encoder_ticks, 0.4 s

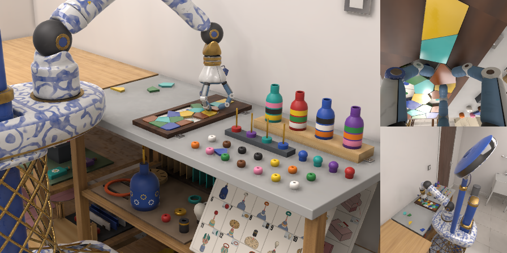R joints -2 55 -31 89 22 46 69, 526 -201 17, -10 -14 -98, -22 -96 16, 38, tips 0 -28 133, 23 13 132, -23 13 133. Torso joints 518. Base. Camera -849 -1551 708, 64 68 -36, 73 -69 0
2022,2671,1694,3065,2298,2570,2836,38,0,-28,133,23,13,132,-23,13,133,518,0,0,2048

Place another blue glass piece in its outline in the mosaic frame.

2027,2671,1694,3061,2297,2573,2833,43,0,-31,133,25,14,132,-25,14,132,518,0,0,2048
